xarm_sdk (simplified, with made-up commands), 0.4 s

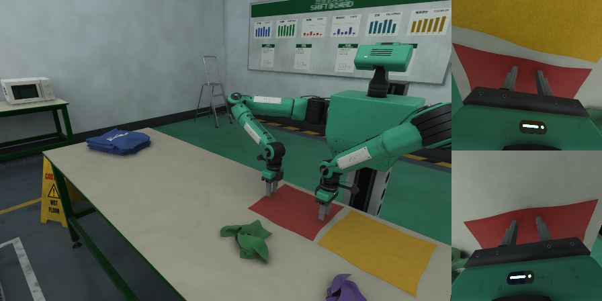R 385 -273 829, -1 0 -100, -100 0 1, 40. L 381 -19 827, 0 1 -100, 100 1 0, 41. Base. Camera 1298 297 1459, -67 -64 -37, -69 72 0
right.set_servo_cartesian([385.0, -272.8, 828.9, 179.6, -0.2, -89.9])
right.set_gripper_position(311)
left.set_servo_cartesian([380.5, -19.2, 826.8, -179.8, -0.3, 90.4])
left.set_gripper_position(313)
base.move(0.0, 0.0, 0.0)

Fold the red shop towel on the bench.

right.set_servo_cartesian([384.1, -273.5, 814.5, 179.6, -0.1, -90.2])
left.set_servo_cartesian([382.9, -19.0, 812.7, -179.8, -0.3, 89.9])
base.move(-0.1, 0.1, 0.0)
